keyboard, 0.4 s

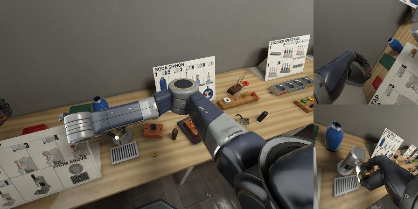R -172 514 303, 0 100 0, 32 0 95, 28, tips 15 25 124, 24 67 125, 6 68 125, -10 43 56, -22 42 51. L -481 349 252, -21 94 27, -11 25 -96, 14, tips 16 -30 125, 24 -60 125, 7 -59 125, -10 -43 56, -22 -42 51. Base. Head -17 49. Camera 726, 0 75 66, 100 0 0

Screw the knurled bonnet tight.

R> r1 w1 z9 thumb -1 -12 1 index 1 9 1 middle 0 9 1 L> x14 thumb -1 0 0
